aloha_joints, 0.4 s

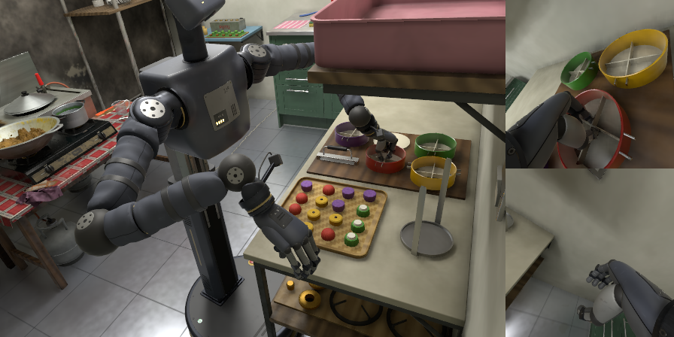R joints 54 62 -45 116 -126 81 -136, 539 -295 245, 0 0 -100, 100 0 0, 47, tips 15 16 124, 21 78 125, 4 79 125, -12 79 122, -28 81 109. L joints 59 74 -94 108 30 -70 110, 458 450 33, -1 0 -100, -60 -80 1, 0, tips 15 -34 124, 17 -54 125, 6 -44 69, -9 -40 60, -21 -40 55. Torso joints 779. Base. Camera 858 -731 833, -56 62 -55, 79 60 -14
[1.038, 1.286, -1.636, 1.893, 0.529, -1.220, 1.921, 0.00, 0.015, -0.034, 0.124, 0.017, -0.054, 0.125, 0.006, -0.044, 0.069, -0.009, -0.040, 0.060, -0.021, -0.040, 0.055, 0.939, 1.081, -0.791, 2.023, -2.198, 1.410, -2.373, 0.49, 0.015, 0.016, 0.124, 0.021, 0.078, 0.125, 0.004, 0.079, 0.125, -0.012, 0.079, 0.122, -0.028, 0.081, 0.109, 0.779, 0.000, 0.000, 0.000]

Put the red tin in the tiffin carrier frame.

[1.067, 1.317, -1.607, 1.935, 0.567, -1.255, 1.881, 0.00, 0.016, -0.045, 0.121, 0.019, -0.043, 0.120, 0.006, -0.044, 0.064, -0.010, -0.041, 0.056, -0.021, -0.041, 0.052, 0.939, 1.080, -0.791, 2.022, -2.198, 1.409, -2.373, 0.50, 0.015, 0.016, 0.124, 0.021, 0.078, 0.125, 0.004, 0.079, 0.125, -0.012, 0.079, 0.122, -0.027, 0.081, 0.109, 0.779, 0.000, 0.000, 0.000]
